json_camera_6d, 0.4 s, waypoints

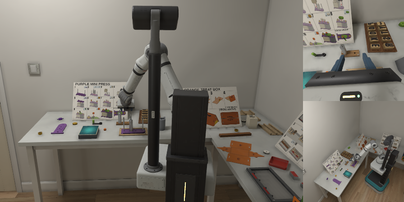R -173 57 1691, -7 39 92, 100 -1 8, 56. Base. Camera 711, 1 -95 -30
{"arm": {"position": [-0.173, 0.057, 1.691], "rotation": [-0.041, -0.921, 0.388, 0.997, -0.011, 0.078], "gripper": 0.056}, "base": [0.000, 0.000, 0.000]}

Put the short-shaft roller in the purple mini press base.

{"arm": {"position": [-0.227, 0.055, 1.738], "rotation": [-0.046, -0.923, 0.382, 0.997, -0.015, 0.082], "gripper": 0.056}, "base": [0.000, 0.000, 0.000]}
